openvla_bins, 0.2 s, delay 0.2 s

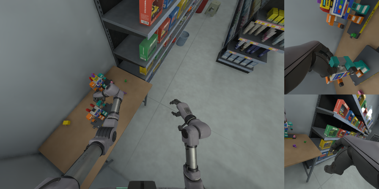R 215 95 668, -29 8 95, -7 -100 7, 50, tips 15 15 124, 23 79 125, 5 79 125, -11 40 66, -27 37 60. L -363 69 805, -33 82 47, 86 46 -21, 23, tips 15 -28 124, 22 -66 125, 5 -66 125, -12 -43 56, -28 -40 51. Base. Head 0 66. Camera 980, 0 -41 -91

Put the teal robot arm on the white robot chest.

128 128 128 128 128 128 132 128 128 128 128 128 128 128 128 128 128 128 128 128 128 128 128 128 128 128 128 128 22 128 128 128 128 128 128 128 128 128 128 128 128 128 128 128 128 128 128 128 128
